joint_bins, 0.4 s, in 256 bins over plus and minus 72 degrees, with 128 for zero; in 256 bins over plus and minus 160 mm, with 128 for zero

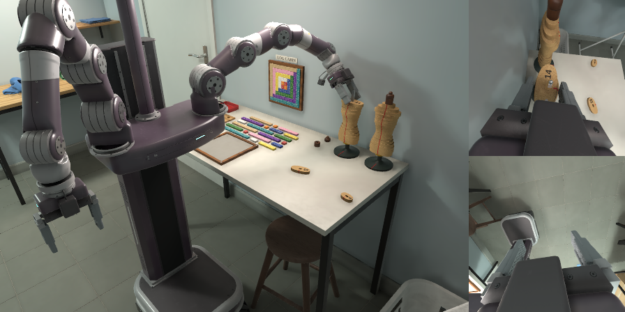R joints 41 17 12 119 0 32 -41, 307 -400 1006, 0 0 -100, 0 -100 0, 94. L joints 79 61 6 52 -133 -65 73, 319 717 1010, 67 -6 -74, -10 -99 -1, 52. Torso joints 743. Base. Camera 1003 -499 1514, -67 56 -49, 67 74 -6

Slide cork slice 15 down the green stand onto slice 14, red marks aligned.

128 128 128 128 128 128 128 255 139 105 139 153 141 126 109 122 128 128 128 128
